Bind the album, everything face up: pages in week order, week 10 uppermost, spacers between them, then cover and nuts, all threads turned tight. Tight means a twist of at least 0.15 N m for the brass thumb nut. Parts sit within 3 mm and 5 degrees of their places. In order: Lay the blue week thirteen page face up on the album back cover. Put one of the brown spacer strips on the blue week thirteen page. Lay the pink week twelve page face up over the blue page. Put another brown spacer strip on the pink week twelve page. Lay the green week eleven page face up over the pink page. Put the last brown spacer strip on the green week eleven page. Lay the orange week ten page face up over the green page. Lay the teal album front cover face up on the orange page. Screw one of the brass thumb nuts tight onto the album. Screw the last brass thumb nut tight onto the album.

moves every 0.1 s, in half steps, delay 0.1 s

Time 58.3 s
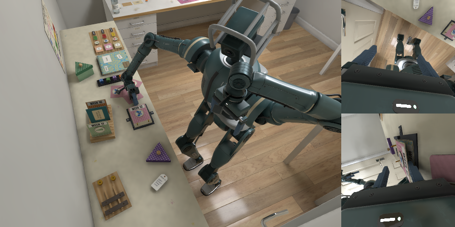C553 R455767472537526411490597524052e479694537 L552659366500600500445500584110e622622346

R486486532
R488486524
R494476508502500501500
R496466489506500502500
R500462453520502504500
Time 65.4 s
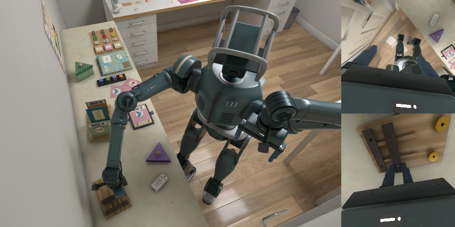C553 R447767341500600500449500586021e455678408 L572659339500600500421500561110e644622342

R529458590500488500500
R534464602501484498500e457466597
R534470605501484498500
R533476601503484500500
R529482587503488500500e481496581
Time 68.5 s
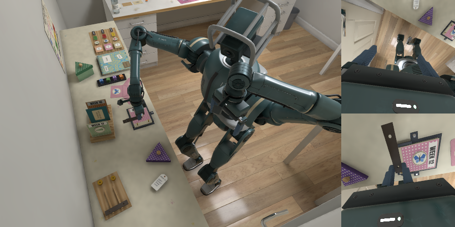C553 R462757445500600500462500593021e465671514 L552659366500600500445500584110e622622345

R536532551e515524547
R532532543e515524539
R522528529e511526527
R513520516e507524519
R506510508e504514508
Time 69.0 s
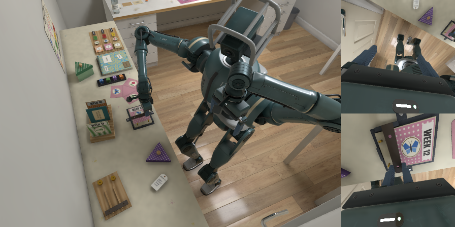C553 R470766456500600500462500593021e468678523 L552659366500600500445500584110e622622345

R503504503e502502504
hold
hold
hold
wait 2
R505504481
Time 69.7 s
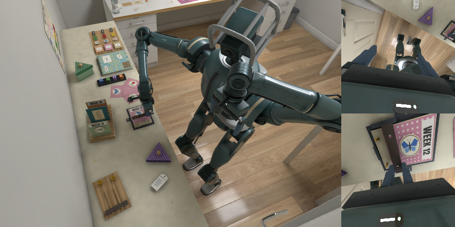C553 R470767456500600500462500593021e468678524 L552659366500600500445500584110e622622345

R513506463
R515508463497500500500
R512512471
R506514484
R502516494
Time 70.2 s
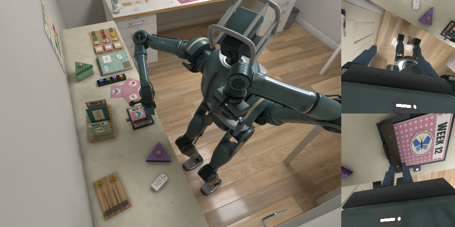C553 R473769448500600499462501593021e465680515 L552659366500600500445500584110e622622346

R500512500
hold
hold
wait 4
R500504500498502499500
R500506500497502497500
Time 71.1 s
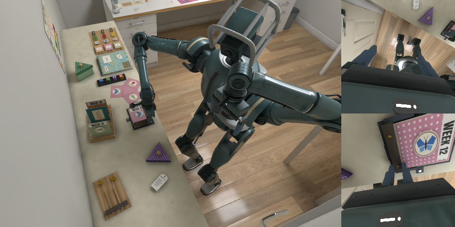C553 R473771448500600499463501593021e465681515 L552659366500600500445500584110e622622345

R500508500
R500510500
hold
hold
R500504500
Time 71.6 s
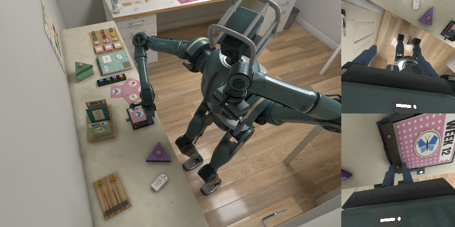C553 R473772448500600497463502593021e465682516 L552659366500600500445500584110e622622345

hold
R500502500
R501496498
R501490498501498496500
R500490500
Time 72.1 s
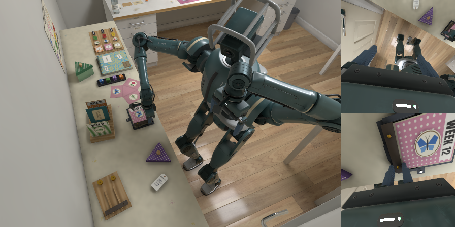C553 R473771448502600498463503593021e465681515 L552659366500600500445500584110e622622345

hold
hold
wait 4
R500504500
R500508500499500502500
R500510500
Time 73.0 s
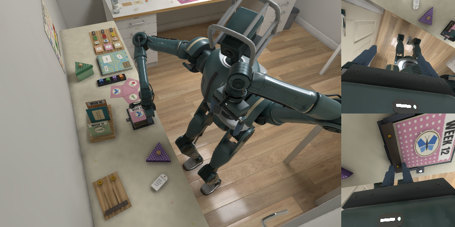C553 R473772448502600498462503593021e465682516 L552659366500600500445500584110e622622345

R500510500e498500493
Re498498493
hold
hold
hold
R500504500
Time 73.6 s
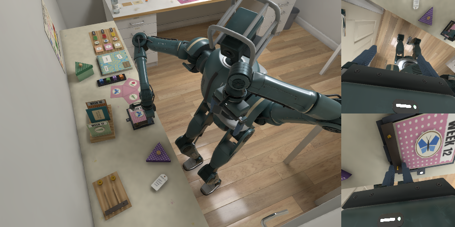C553 R473773448501600497462503593021e465681515 L552659366500600500445500584110e622622346

R500506500501500498512
R501506498
R501502498
hold
hold
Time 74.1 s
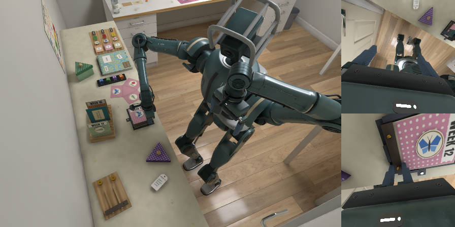C553 R473774448502600498462503593021e464682514 L552659366500600500445500584110e622622346

hold
hold
hold
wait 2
R500482500
R499460502
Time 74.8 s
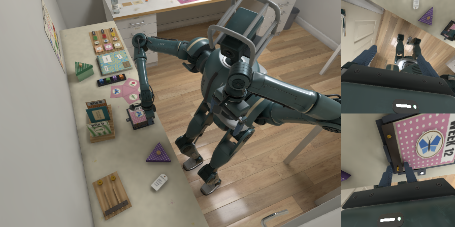C553 R473772448502600498462503593033e465681515 L552659366500600500445500584110e622622346

R491438498
R481422492500502500500
R457414482500504500500e503462503
R434414473502504501500e497458485
R418422464503506500500
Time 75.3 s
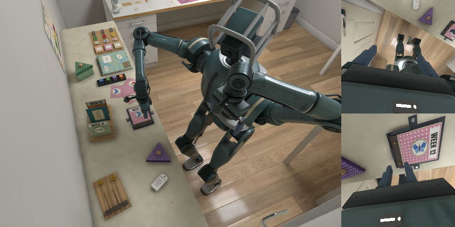C553 R462749443501600498465502594033e466672517 L552659366500600500445500584110e622622346

R410432461503506500500
R406442460502506501500
R403448457500506503500
R398454456500506503500
R397460455502508501500
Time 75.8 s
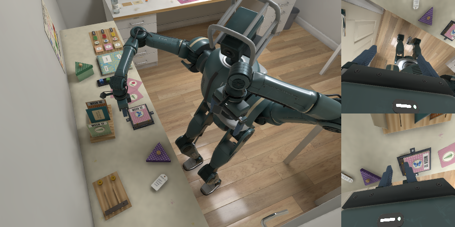C553 R438735433501600499470501595033e462667503 L552659366500600500445500584110e622622345

R398468456502508501500
R400476457502506501500
R412486465
R428496471500502503500
R451508480
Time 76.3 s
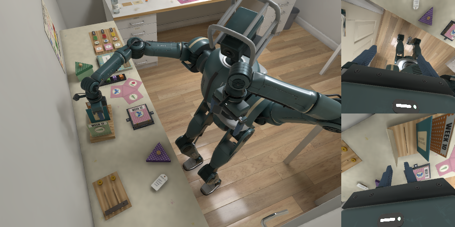C553 R414729422501600500475501597033e462669480 L552659366500600500445500584110e622622345

R472516490
R487512497
hold
hold
hold
R497500500
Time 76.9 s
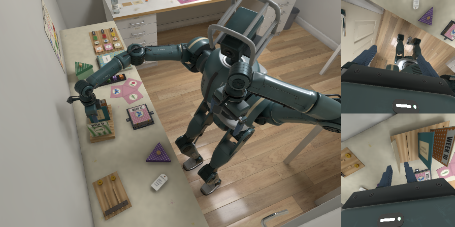C553 R410731421500600500475500597033e462671475 L552659366500600500445500584110e622622345

hold
hold
hold
hold
R500514497
R500528497
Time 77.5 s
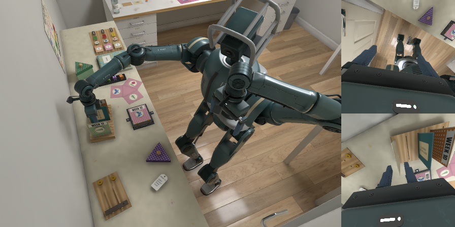C553 R410732421500600500475500597033e462672474 L552659366500600500445500584110e622622345

R498540499502502501500
R498544499
R498538499
R500526500
R500512500
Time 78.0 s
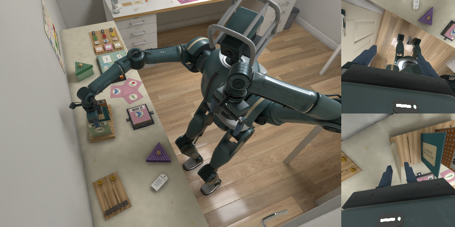C553 R410742420500600501476499597033e462677473 L552659366500600500445500584110e622622345

hold
R500500500
R500500500500500500467
hold
hold
hold
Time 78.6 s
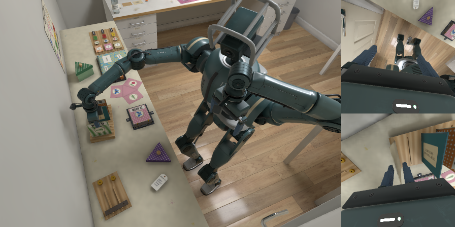C553 R409743420500600501476499597016e462677473 L552659366500600500445500584110e622622345

hold
hold
hold
hold
R500480500
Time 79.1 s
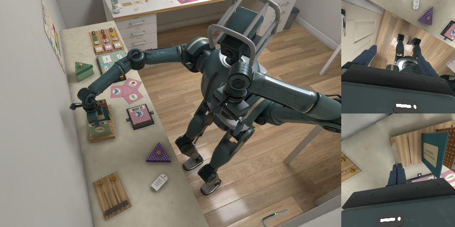C553 R409743420500600501476499597001e462677473 L552659366500600500445500584110e622622345

R502456501
R505428507497500500500
R511414515493500496500e499450538
R527428536475498489500
R546452557457496482500
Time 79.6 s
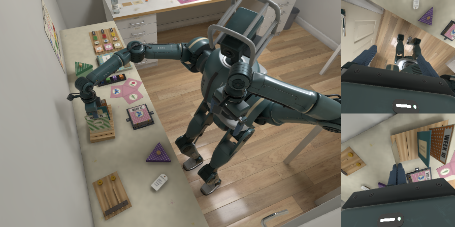C553 R413725424503600492475509597001e461668485 L552659366500600500445500584110e622622346

R557474569443496478500
R564492573433494474500
R567508575427494472500
R566518574425494471500
R562528573424494472500
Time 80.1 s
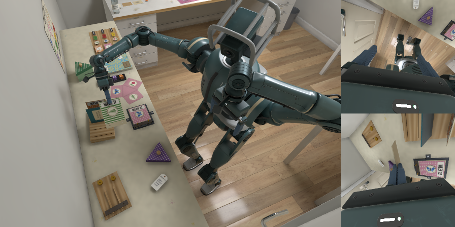C553 R430724444526573437481568570001e471679529 L552659366500600500445500584110e622622345

R560538572424496472500
R554550572434498479500
R550562574452500488500
R552574572471498494500
R550584565487498500500
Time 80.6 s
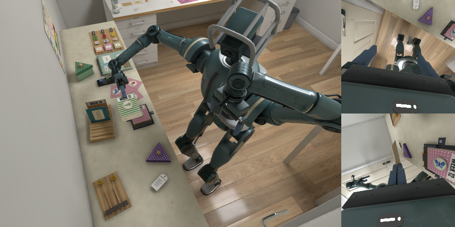C553 R445739464536527411493596526001e483688544 L552659366500600500445500584110e622622345

R543584552496498505500
R536574538
R526558522
R516544509500500500500e491512489
R507526501
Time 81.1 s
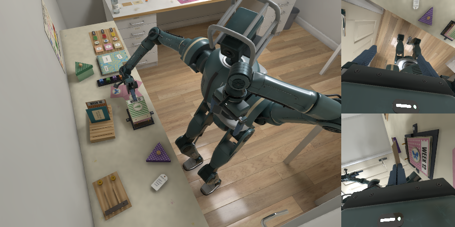C553 R454758473536526410491597524001e484691544 L552659366500600500445500584110e622622346

R501508498
hold
hold
hold
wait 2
R500510497
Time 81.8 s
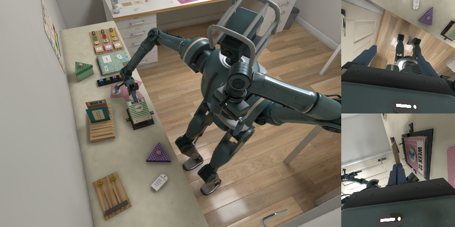C553 R454758473536526410491597524001e483691544 L552659366500600500445500584110e622622346

R502520494
R502524494
R500524497499502502500
R500526500497502500500
R500522500
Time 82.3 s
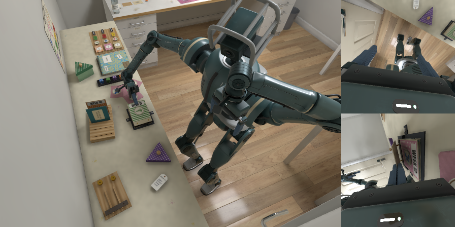C553 R454764472535525410491597523001e482695541 L552659366500600500445500584110e622622346

R500514500
hold
hold
R500500500500500500540
R500500500500500500540
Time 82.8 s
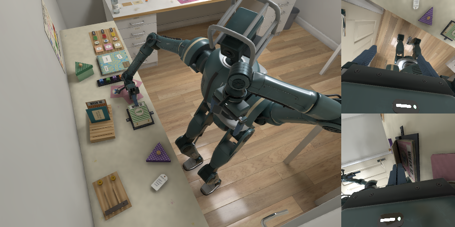C553 R454766472536524410491597522005e481697540 L552659366500600500445500584110e622622346

R500500500500500500540
R500500500500500500533
hold
hold
hold
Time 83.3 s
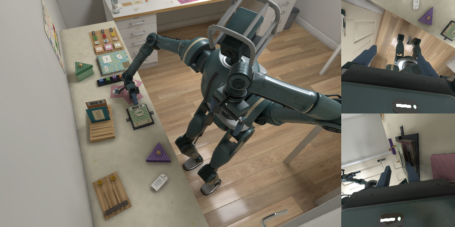C553 R454766472536524410491597522043e481697540 L552659366500600500445500584110e622622346

hold
hold
hold
R494494516
R488486529
R486486532
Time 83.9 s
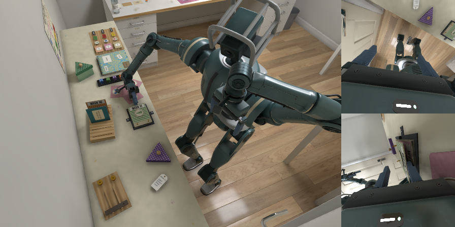C553 R453765475536524410491597522047e482696540 L552659366500600500445500584110e622622346

R488486527
R491476514502500501500
R491464498504500501500
R493454471517500504500
R492450444533500507485
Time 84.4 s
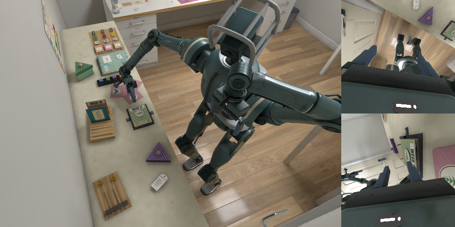C553 R451757476535530411490595528047e484690544 L552659366500600500445500584110e622622346

R489460426551502511500
R486476417562504516500
R481486414567506520500
R480494412570508520500e447490445
R477502413570510520500e427486412
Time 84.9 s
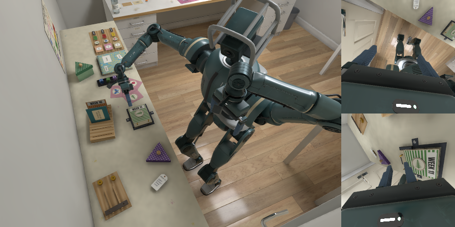C553 R447750453524578442479563575032e479684540 L552659366500600500445500584110e622622346

R473510414570512522500
R470518417569512524500
R471520420563512524500
R477518425547508519500
R486516433528504510500
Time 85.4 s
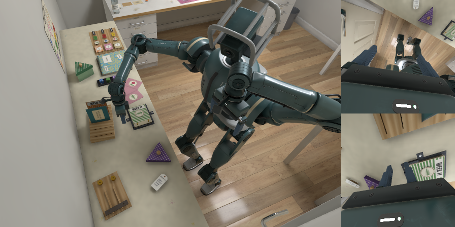C553 R439754430503600494480506598032e461680502 L552659366500600500445500584110e622622346

R493512450512502505500
R498508465503502503500
R500504482
hold
hold
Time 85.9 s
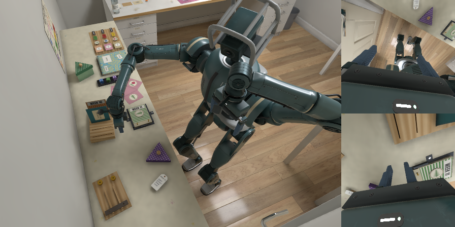C553 R438756422500600500481500598032e460681491 L552659366500600500445500584110e622622346

R500500500
B503502507
B510505522
B518510539
B523513553
B527515561
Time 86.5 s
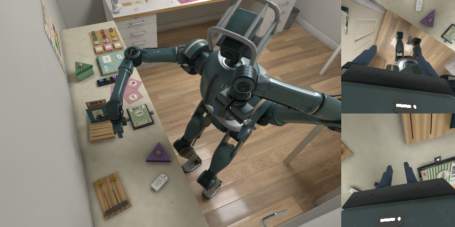C553 R438756405500600500473500596032e453681471 L556659359500600500438500579110e629622344

B528516564
B526516560
B522513552
B517509539
B509505522
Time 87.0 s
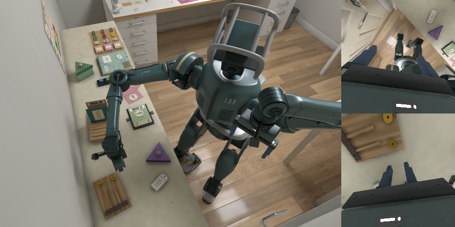C553 R446756357500600500451500587032e445681430 L571659339500600500422500562110e644622342

hold
hold
hold
hold
hold
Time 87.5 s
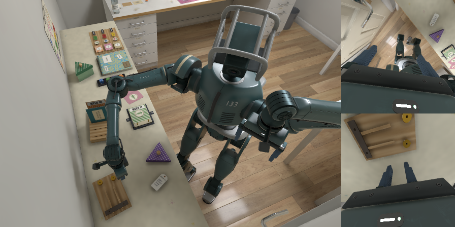C553 R447756356500600500451500587032e445681428 L572659339500600500421500561110e645622343

hold
hold
R504504480
R506510455
R511520428
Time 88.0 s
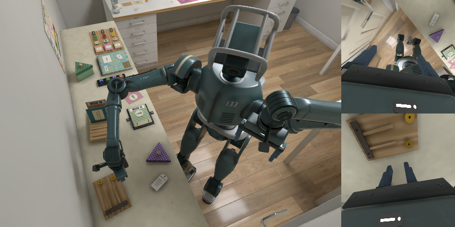C553 R447757351500600500451500587032e447682423 L572659339500600500421500561110e645622342

R515526411
R515530408
R512530421
R510526445
R506522468
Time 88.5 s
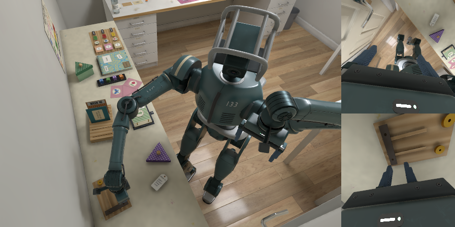C553 R451764330500600500450500587032e461690401 L572659339500600500421500561110e645622342

R502514486
hold
R498500499500500500500
hold
hold
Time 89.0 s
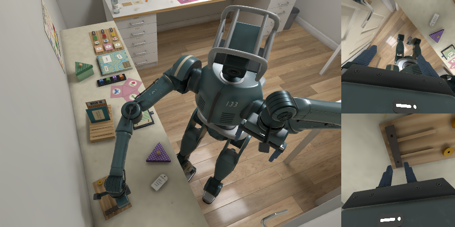C553 R451766328500600500450500587032e463691399 L572659339500600500421500561110e645622342

hold
R500518500
R500534500
R500538500
R499528502
R502516501
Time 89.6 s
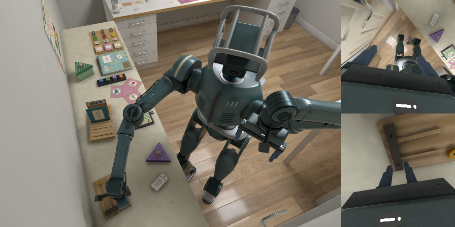C553 R451772328500600500450500587032e465695398 L572659339500600500421500561110e645622342

hold
hold
R500500500500502500468
hold
hold
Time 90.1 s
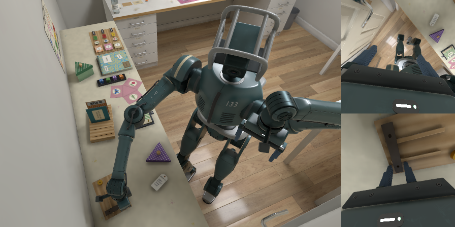C553 R451774328500600500451500587022e466695398 L572659339500600500421500561110e645622342

hold
hold
hold
R500478506500498500500
R503458515500496500500
R506448542500490500500
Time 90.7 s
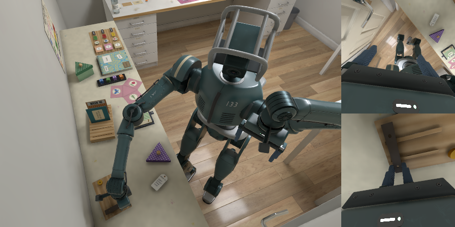C553 R452768330500600500449500586021e462692401 L572659339500600500421500561110e645622342

R514448570500482500500
R517452582500478500500
R517458582501480498500
R514468570501484498500
R511480549501490498500
